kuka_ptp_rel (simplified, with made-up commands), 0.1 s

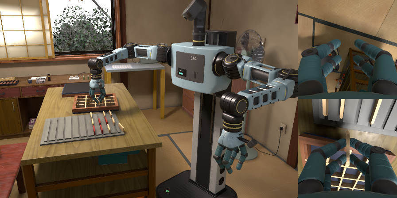R joints 100 86 -108 102 90 -81 29, 416 -449 84, 1 2 -100, 97 -24 0, 0, tips 18 -7 130, 19 9 131, -19 9 131, -19 -7 130. L joints 56 85 -60 97 -96 86 4, 424 483 89, 0 5 -100, 99 -14 0, 24, tips 19 20 131, 19 -20 131, -19 -20 130, -19 21 131. Torso joints 621. Base. Camera 1133 915 587, -60 -74 -31, -77 63 0

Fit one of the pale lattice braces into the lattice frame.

R: PTP_REL {A1 -0.34, A2 2.91, A3 0.66, A4 -0.62, A5 -0.21, A6 -0.16, A7 -6.02}
L: GRIP(24.5)
